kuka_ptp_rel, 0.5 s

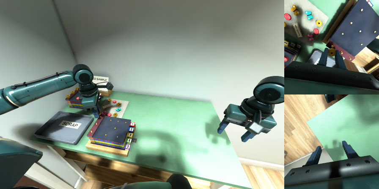R joints 100 55 -102 110 94 -84 64, 434 -240 938, 1 0 -100, 16 99 0, 68. L joints 62 71 -60 115 84 -97 159, 393 335 919, -1 0 -100, -88 -47 1, 23. Torso joints 369. Base. Camera 113 24 1310, 76 22 -61, 28 -96 0

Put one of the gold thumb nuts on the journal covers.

R: PTP_REL {A1 -0.05, A2 -0.15, A3 -0.01, A4 -0.20, A5 0.02, A6 0.00, A7 -0.06}
L: PTP_REL {A1 -1.19, A2 -1.89, A3 -0.87, A4 -0.79, A5 -1.84, A6 1.11, A7 -0.16}
L: GRIP(20.1)
